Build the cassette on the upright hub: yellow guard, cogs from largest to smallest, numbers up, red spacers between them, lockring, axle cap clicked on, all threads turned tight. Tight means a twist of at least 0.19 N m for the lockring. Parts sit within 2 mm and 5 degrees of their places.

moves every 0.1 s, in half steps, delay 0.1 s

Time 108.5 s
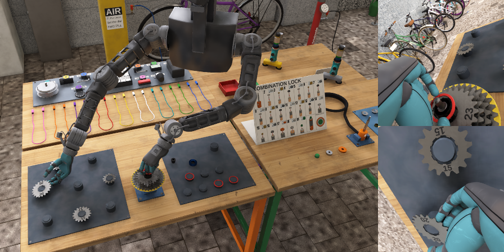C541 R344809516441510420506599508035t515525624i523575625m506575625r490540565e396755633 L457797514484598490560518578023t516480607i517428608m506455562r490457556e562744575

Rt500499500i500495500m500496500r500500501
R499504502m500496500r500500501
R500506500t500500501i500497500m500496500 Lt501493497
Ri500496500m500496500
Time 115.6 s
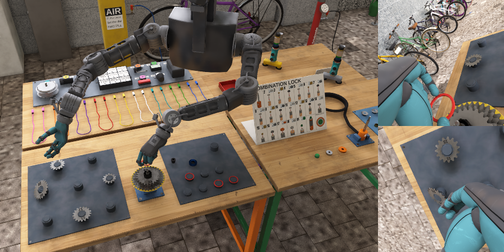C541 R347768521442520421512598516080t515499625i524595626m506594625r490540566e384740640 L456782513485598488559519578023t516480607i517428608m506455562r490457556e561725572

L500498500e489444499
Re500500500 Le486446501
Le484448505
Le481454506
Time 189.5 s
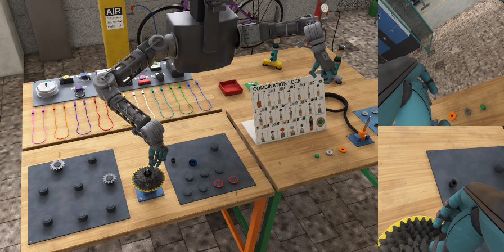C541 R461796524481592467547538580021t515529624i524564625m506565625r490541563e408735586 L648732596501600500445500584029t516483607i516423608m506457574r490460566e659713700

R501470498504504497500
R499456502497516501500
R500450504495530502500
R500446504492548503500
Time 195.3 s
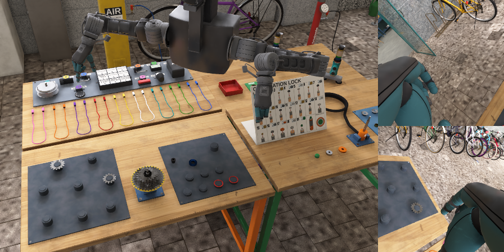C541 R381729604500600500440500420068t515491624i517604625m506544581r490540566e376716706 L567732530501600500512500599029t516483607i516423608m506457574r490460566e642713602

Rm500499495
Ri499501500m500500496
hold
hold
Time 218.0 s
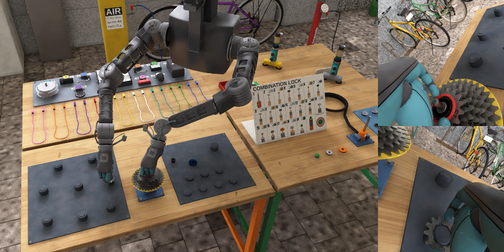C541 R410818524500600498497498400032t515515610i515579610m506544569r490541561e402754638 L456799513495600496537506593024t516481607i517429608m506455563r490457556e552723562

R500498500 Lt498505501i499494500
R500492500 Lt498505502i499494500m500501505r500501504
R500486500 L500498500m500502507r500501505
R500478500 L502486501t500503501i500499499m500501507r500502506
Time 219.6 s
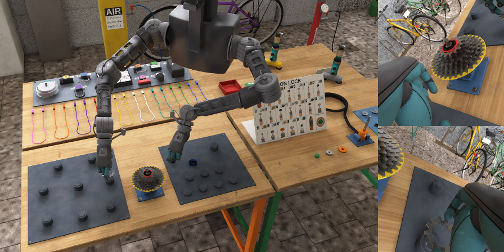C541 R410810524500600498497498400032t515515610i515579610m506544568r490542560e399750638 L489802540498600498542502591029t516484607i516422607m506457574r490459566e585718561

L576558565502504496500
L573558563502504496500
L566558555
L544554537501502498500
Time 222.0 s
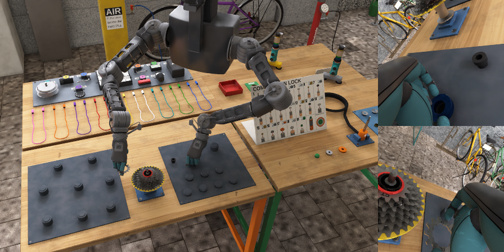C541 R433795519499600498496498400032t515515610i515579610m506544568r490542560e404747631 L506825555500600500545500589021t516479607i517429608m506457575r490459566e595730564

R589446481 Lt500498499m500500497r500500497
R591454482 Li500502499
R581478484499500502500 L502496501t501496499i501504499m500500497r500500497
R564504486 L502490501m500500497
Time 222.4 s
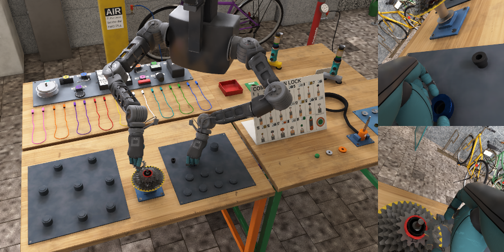C541 R451786515499600497496496400032t515515610i515579610m506544567r490542560e412744624 L506825555500600500545500589021t516478606i517429607m506457572r490459563e596730564

R537532495 L500482500i501505499r500500498
R513548498 L500474500t500496499i501506499m500500498r500499498
R499544497 L497468501e505476498
R500528496498500499500 L497466501t500494499i501507498m500499498r500499498
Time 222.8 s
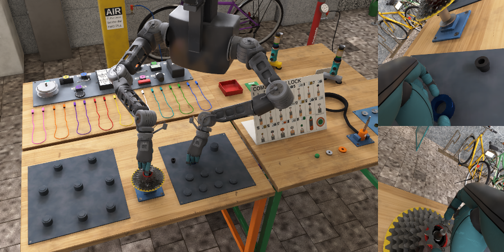C541 R456794514499600497496497400032t515515610i515579610m506544567r490542560e417747622 L506820555500600500545500589020t517478607i517429608m506457569r490459561e597727565

R500510496 L498476499t500493498i501508497m500499498
hold
Lt500491497i501509496m500500498r500500498
hold
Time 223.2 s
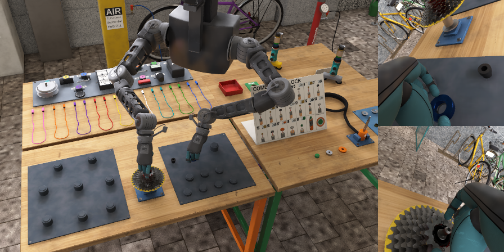C541 R456795514499600496496496400032t515515610i515579610m506544567r490542560e417748622 L506817555500600500545500589021t517478607i517430608m506456566r490458558e597725564

Lt500490497i501511496m500500497r500499498
R498504499
R497508496
hold
R500502496
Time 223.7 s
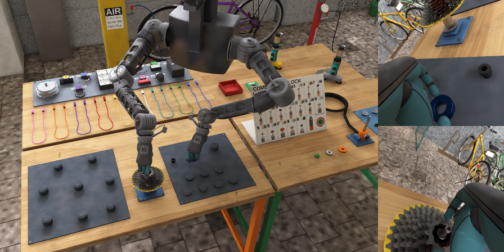C541 R456796513499600496496496400032t515515610i515579610m506544567r490542560e417748622 L506817555500600500545500589021t517478607i517430608m506456564r490457557e597725564

R500502496
R500502496
Rt501505499m500500499r500500499 Lm500499499r499500499
Ri501495499m500500498r500501498
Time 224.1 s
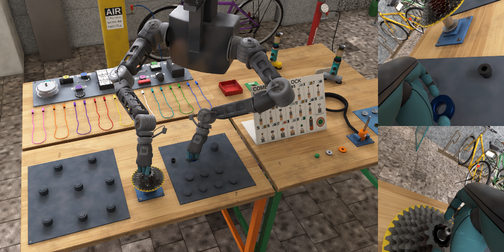C541 R456796513499600496496496400032t515514610i515579610m506544567r490542560e418748622 L506817555500600500545500589021t517478607i517430608m506455563r490457557e597725564

R501500498t501506499i501494499r500501498
R501500498t500507499m500501498r500501498
Rm500501498r500501498
R501500498503500499500m500501498
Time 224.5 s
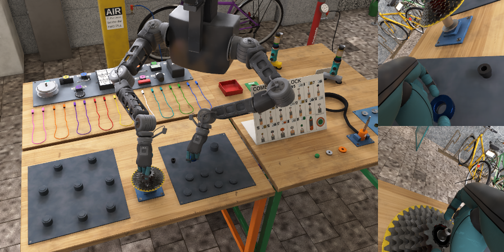C541 R456796512499600496496496400033t515514610i516579610m506545565r490543557e418748622 L506817555500600500545500589021t517478607i517430608m506455563r489457556e597725564

R501500498504500500500
R501500498504500500500 L501500498
R500500500504500500500r500500499
R500500500504500500500t500504500i500496500m500499502r500499501
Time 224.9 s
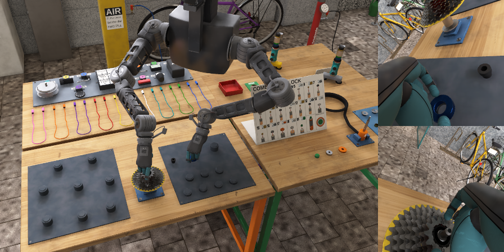C541 R456796513499600499496499400033t515514610i516579610m506545563r490543556e419747621 L506817555500600500545500589021t517478607i517430608m506455563r489457556e597725564

R499500502t500500502i500501503m500499506r500499505
Rt500497503i500504504m500498508r500497509
R499500502t500496503i500505503m500499508
Rt499496502m500500505r500499504
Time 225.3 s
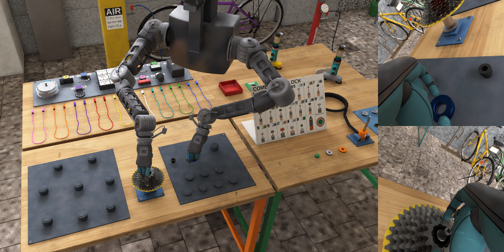C541 R456796513499600500496500400036t515512613i515582614m506543572r490540564e420747620 L506817555500600500545500589021t517478607i517430608m506455563r489457556e597725564

R500496500t500498501e496492498
R500482500r500500501
R497464501 L498498499
R490446511500502500500 L488490489500492500500
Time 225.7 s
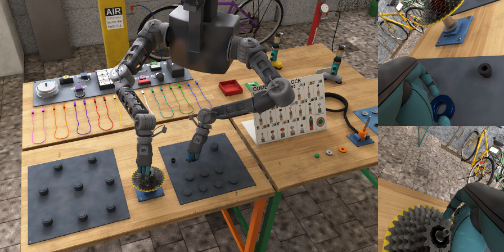C541 R456793513499600500496500400038t515510614i515583614m506544574r490540566e418745620 L506817555500600500545500589021t517478607i517430608m506455563r489457556e597725564

R481434524500506500500 L472480476500484500500
R459436548500510500500 L452468463501472503500
R440446570500514500500e422486549 L440458450501464503500e432490482
R430450581501516498500 L430452445501458503500e419488482
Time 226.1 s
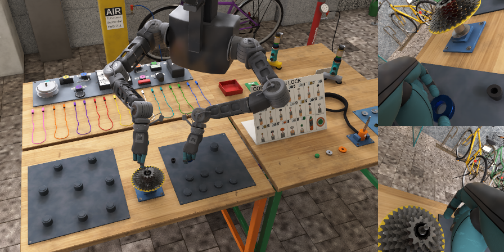C541 R448780522499600500490500401039t515510614i515583614m506544574r490540566e407742627 L498811548499600501528500596021t517478607i517430608m506455563r489457556e588724562

R431450584503516499500 L425446440501454503500e413488486
R432448582503516499500t500501500 L426446438501454503500e410494491
R431450584500516500500 L427446437499454502500e407494496
R431448584500516500500 L424448438498454504500e402498502
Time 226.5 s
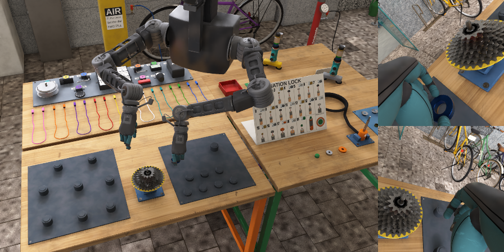C541 R434769539499600500478499402038t515511614i515583614m506544574r490540566e392738640 L483800535497600500496500600021t517478607i517430608m506455563r489457556e569723560

R431450584503516499500 L424448438500454504500e401494509
R432450582503514499500 L426450438501454503500e390494516
R432450582502514501500 L427450437499454502500
R434450578500514500500 L429462442495458502500
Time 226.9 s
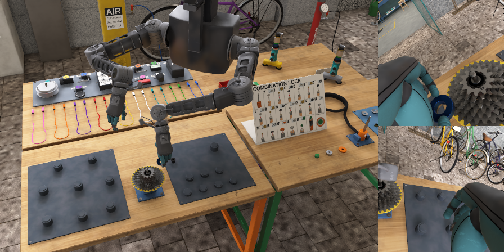C541 R420759557499600500468500405038t515511614i515583614m506544574r490540566e382734656 L467790522495600499463499593021t517478607i517430608m506455563r489457556e547722563

R438452574500516500500 L436476446492464503500
R438456574501516498500 L455500461493474501500e415526546
R437452577501514498500 L480520478496486500500e450536530
R432450582503514499500 L496526491e484530514
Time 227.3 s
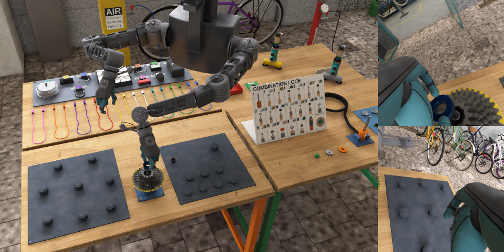C541 R407749573500600499458500409038t515511614i515583614m506544574r490540566e376729673 L456789514495600495446501584021t517478607i517430608m506455563r489457556e529727572

R434448583502516501500
R432448582500516500500 L501502498497500501500
R433450580500516500500 L501500498
R436454575500514500500
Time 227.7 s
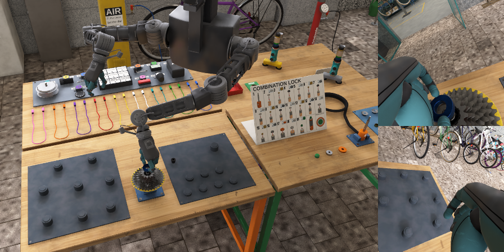C541 R393738590500600500448500415038t515511614i515583614m506544574r490540566e374722692 L456790514495600494445502584021t517478607i517430608m506455563r489457556e529728572

R443456569500514500500
R451464558501512498500
R461470547503508499500
R475480530502506501500
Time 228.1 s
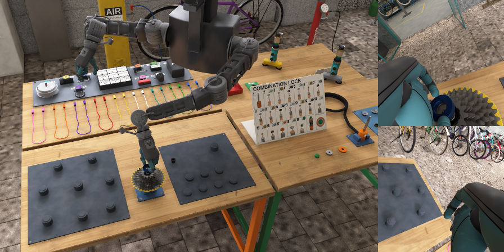C541 R383730603500600500441500419038t515511614i515583614m506544574r490540566e376717705 L456790514495600494445502584021t517478607i517430608m506455563r489457556e529728572

R489492512
hold
hold
L500506500499500502500t499489496i502511496
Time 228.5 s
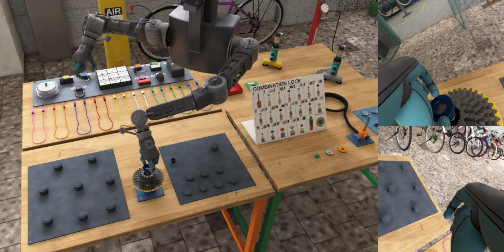C541 R381729605500600500440500420038t515511614i515583614m506544574r490540566e376717706 L456790513495600494445502584021t517478607i517430608m506455563r489457556e529728572

L500514500498500504500
L500520500498500504500e504522500
L500520500e501524503
L500512500
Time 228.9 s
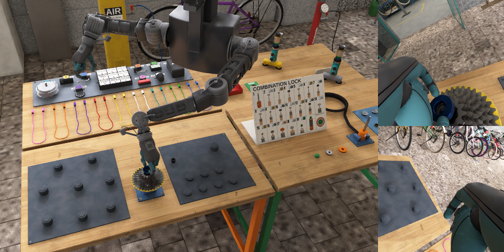C541 R382729605500600500440500420038t515511614i515583614m506544574r490540566e376716706 L456794513493599493445502584021t515478607i517430608m506455563r489457556e529732572

L500504500
hold
hold
L498506499498500499500
L498510499496500500500
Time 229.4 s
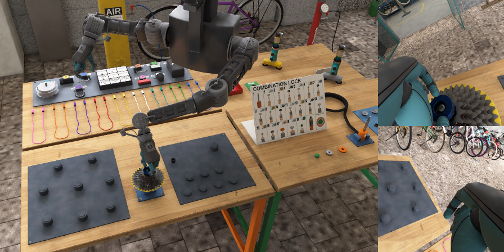C541 R381730605500600500440500420038t515511614i515583614m506544574r490540566e376716706 L456794513493599493445502584021t515478607i517430608m506455563r489457556e529732573

L499510502
L501508498499500497500
L499508497509500491500
L498508495518504487500
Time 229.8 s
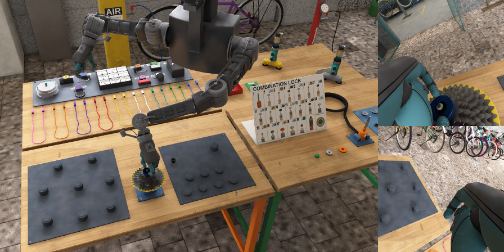C541 R382729605500600500440500420038t515511614i515583614m506544574r490540566e376716706 L456795513494599491446504584021t515478607i517429608m506455563r489457556e527733574

L497506496515530490500
L499506497505556494500t503489497
L501504498501574498500
L501504498500588500500e596494451
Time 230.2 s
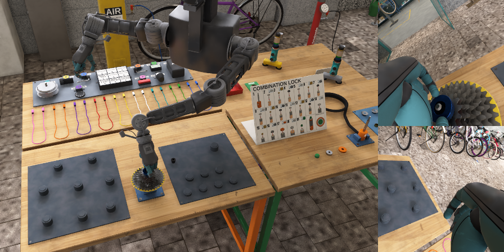C541 R382730605500600500440500420038t515511614i515583614m506544574r490540566e376716706 L456796513500600499469501595021t515478607i517430608m506455563r489457556e535732570

L498504499500598500500
L498504499500602500500
L498504499500602500500e576500479
L497504501498594499500
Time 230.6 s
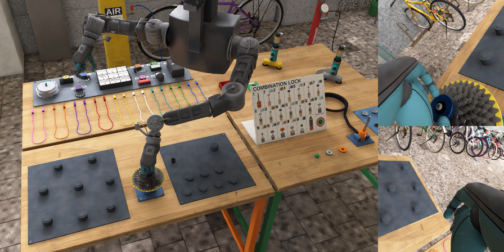C541 R382730605500600500440500420038t515511614i515583614m506544574r490540566e376717706 L456796513500600500536500593021t516479607i517430608m506455563r489457556e553731563

L497504501498586499500e533494493
L497504501500580500500
L497504501500576500500
L499504502499572502500
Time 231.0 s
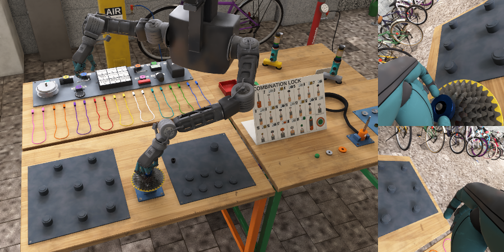C541 R382729605500600500440500420038t515511614i515583614m506544574r490540566e376716707 L456796513501600500583500556021t517479607i517430608m506455563r489457556e557732562

L499506502500572500500
L499506502500572500500
L499506502500570500500t499492497i501508497
L501506503500546500500t499497499i500503499
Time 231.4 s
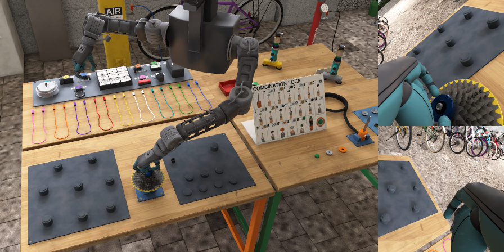C541 R381729605500600500440500420038t515511614i515583614m506544574r490540566e376716707 L456796513500600500600500509021t517479607i517430608m506455563r489457556e550737565

L501506503500516500500t500501500i500499500
R500500500 L500506500500476500500t500504500i500497500
L500504500502446501500t499505500i500495500e547488484
L500500500502432501500
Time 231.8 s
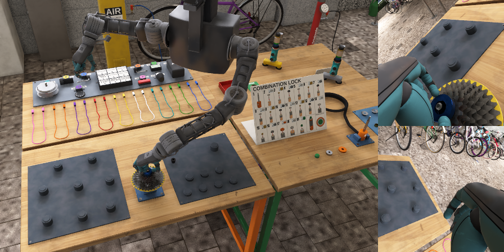C541 R381729605500600500440500420038t515511614i515583614m506544574r490540566e376716706 L455796513500600500600500507025t517481607i517428608m506455563r489457556e553736564

L500498500502430501500t499500500i499497500m500501503r500501502
L499500502501430503500m500501506r500501505e522490493
L499500502499428502500r501501505e510522503
L500502500500418500500m500500506r501501506e493542512
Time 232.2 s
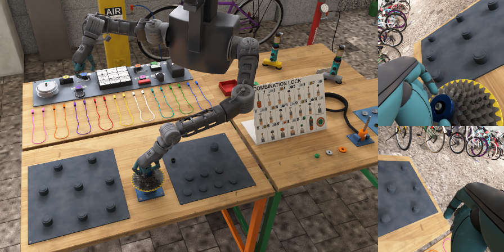C541 R381729605500600500440500420038t515511614i515583614m506544574r490540566e376717706 L456797513500600500584500554027t516482607i516424608m506456567r489458559e558735562

L499498497502406501500m500500505r500501505
L499498497502400501500m500501505r500501504
L501498498500398500500
L500500500500398500500
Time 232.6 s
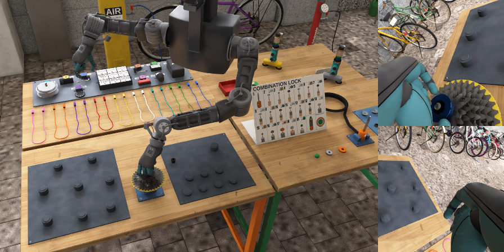C541 R381729605500600500440500420038t515511614i515583614m506544574r490540566e376716706 L456796513500600501533500594027t516482607i516424608m506456573r490460565e549739565

L502502501500400500500t501493500i501507500
L502502501501406498500t500494500i500502500
L502502501501414498500t500496499i500503499m500500499r500500499
L502502501501436498500m500500497r500500497
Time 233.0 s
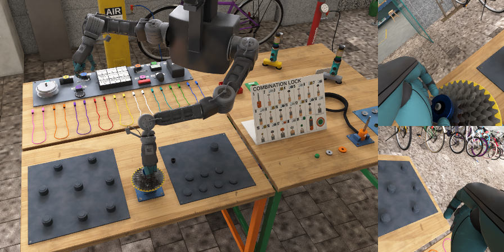C541 R381730605500600500440500420038t515511614i515583614m506544574r490540566e376716706 L456796513499600500466500594022t515479607i517427608m506457574r490460566e529738574

L503502499499466497500t502496499i501503499
L503500499499506497500i500503499m500500497r500500497
L503500499500544500500t502494499i501505499m500500497e565506458
L501500498500568500500m500500497r500499498
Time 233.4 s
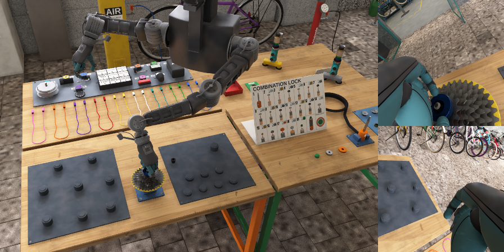C541 R381729605500600500440500420038t515511614i515583614m506544574r490540566e376716706 L456796513500600499453501588021t517479607i517429607m506457570r490460562e528738575

L501500498501584498500t500492498i501506499m500500497r500499498
L501502498501596498500t499491497r500499498
L501502498500602500500t499490497i501506498m500499498r500499498e597502465
L500502500500602500500m500499498r500499498
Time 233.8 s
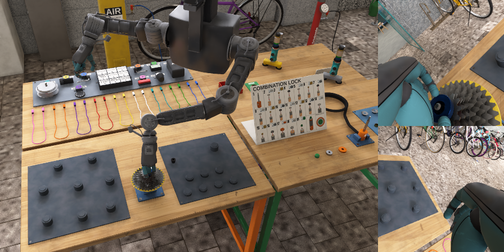C541 R381729605500600500440500420038t515511614i515583614m506544574r490540566e376716706 L456796513500600500513500599021t517479607i517430607m506457567r490458560e548739566

L501502498500598500500t500489497i501507498m500499498r500499498
L500502500500592500500t500489496m500499498r500499498e547494488
L501502498500586500500
L501502498500580500500
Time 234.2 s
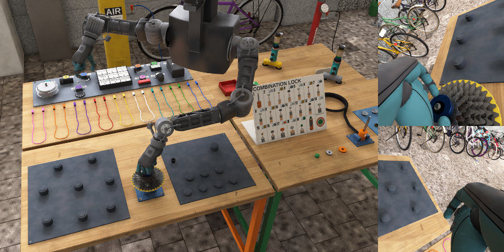C541 R381730605500600500440500420038t515511614i515583614m506544574r490540566e376717706 L456796514500600500572500570022t517479607i517429607m506455564r490457557e558738563

L501502498500578500500
L501502498500576500500
L501502498500576500500
L501504498500572500500t499492497i501506498m500500499r500500499
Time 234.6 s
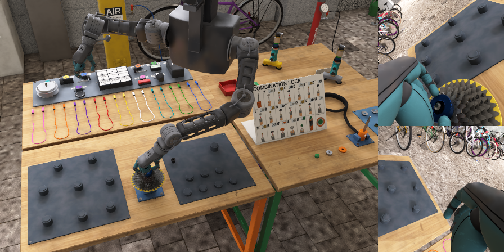C541 R381729605500600500440500420038t515511614i515583614m506544574r490540566e376717706 L456796514500600500598500522022t517479607i517429607m506455564r490457557e554740565

L500504500500548500500t499497499i500502499
L500502500500516500500t500501500i500499500m500500501r500500501
L501502498500476500500t499504500i499497500m500500501r500500501e524496492
L501502498500446500500t498504500i500496500
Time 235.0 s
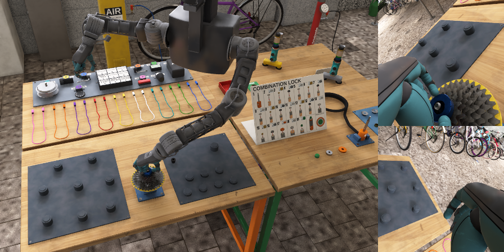C541 R381729605500600500440500420038t515511614i515583614m506544574r490540566e376717706 L456796514500600500600500497023t518479607i517429607m506455564r490457557e550740566

L500500500502430501500t500503500
L497500501501424503500t500501500m500501503r500501502e536512496
L497498501501422503500i499499501m500501505r500501505e520530506
L499500502502420501500t499499500m500500506r500501505
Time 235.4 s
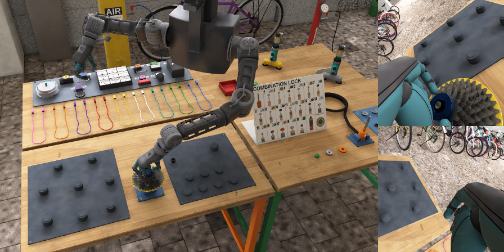C541 R381730604500600500440500420038t515511614i515583614m506544574r490540566e376717706 L456797513500600500589500546028t517483607i517425607m506456566r490458558e558742564

L501498498500416500500m500500506r500501505
L499498497500410500500m500501505r500502504
L498500499499404502500
L500502500500400500500
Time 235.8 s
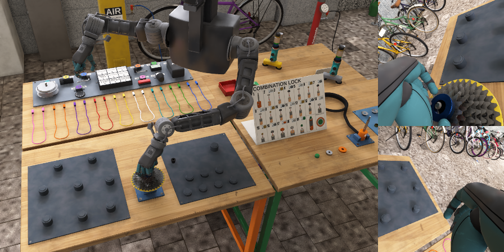C541 R381729605500600500440500420038t515511614i515583614m506544574r490540566e376717706 L456796513500600500546500589027t516482607i516424608m506456574r490460565e552744566

L500502500500398500500r500500501
L500500500500400500500t501490499i501509500
L501502503501410498500t500497499i500502499e399466537
L504502502501418498500t501496499i501503499m500500498r500500498e396450543
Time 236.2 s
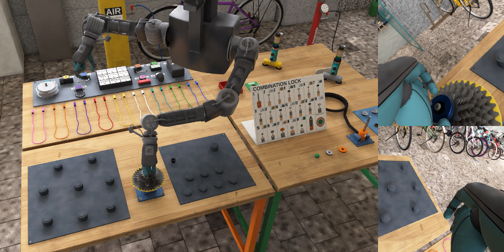C541 R381729605500600500440500420038t515511614i515583614m506544574r490540566e376717706 L456796513499600500477500597021t516479607i517429608m506457574r490460566e533741573

L504498497500442500500i500503498m500500497r500500497
L502498501500472500500t502494499i501504499m500500497r500500497
L501500498501514498500i501504499m500500497r500500497
L501502498501550498500m500500497r500500497
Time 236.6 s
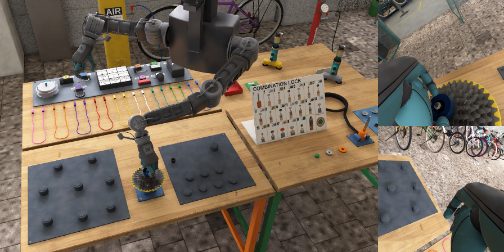C541 R381729605500600500440500420038t515511614i515583614m506544574r490540566e376717706 L456796513500600500447500585021t516478606i517428607m506457571r490460563e525737577

L501502498500572500500t500494499i500505499m500500497
L501502498500586500500t500493499i501506499m500500497r500499498
L501502498500598500500t499492498i501506498
L501502498500604500500t499491498i501507498m500499498r500499498e594504468
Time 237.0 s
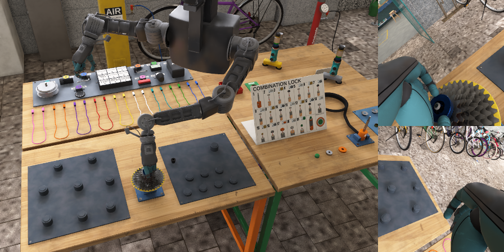C541 R381729605500600500440500420038t515511614i515583614m506544574r490540566e376717706 L456796513500600500498500600020t517478607i517429607m506457567r490459560e544740567

L501502498500602500500t499490497i501508497m500499498r500499498
L501502498500598500500m500499498
L501502498500592500500
L501502498500586500500t500489497m500500498r500499498
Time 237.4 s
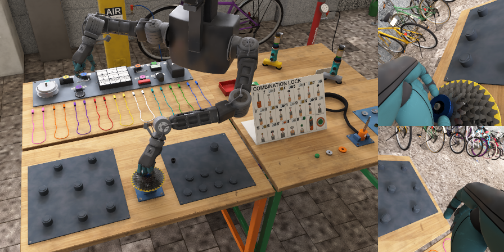C541 R381730605500600500440500420038t515511614i515583614m506544574r490540566e376716706 L456796514500600500563500577021t517478607i517429607m506455565r490458558e557741564

L501502498497580501500
L501502498499578502500
L501504498500576500500
L501504498500576500500e451492508
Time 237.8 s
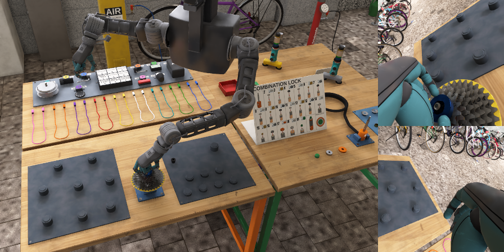C541 R381730605500600500440500420038t515511614i515583614m506544574r490540566e376716706 L456796514500600500595500531021t517478607i517429607m506456563r490457556e555742565

L501504498500566500500
L501504498499538502500
L500504500499514502500t498489497i502509497m500499500
hold
